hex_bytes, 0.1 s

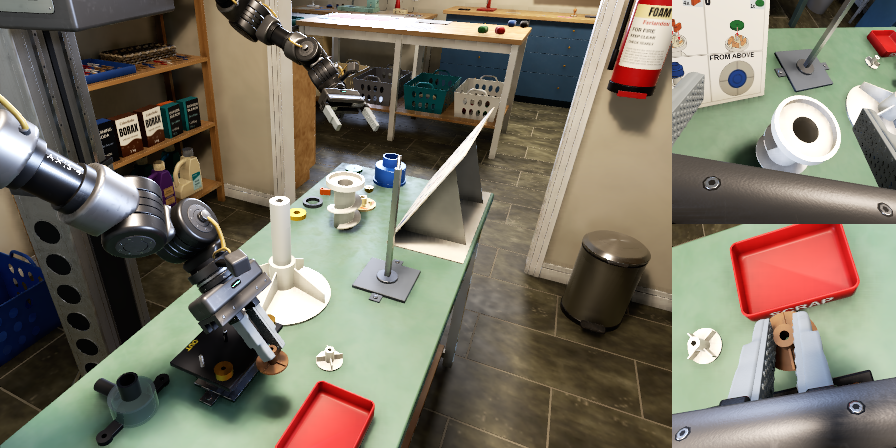R -83 491 479, 59 74 -32, -48 0 -88, 15. L 62 371 1140, 42 41 -81, -84 -17 -52, 110. Base. Camera 1356, 1 51 86, 100 -2 0

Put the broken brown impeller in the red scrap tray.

86E81C8FA7F87F580FEEF800800800800800800000800800800
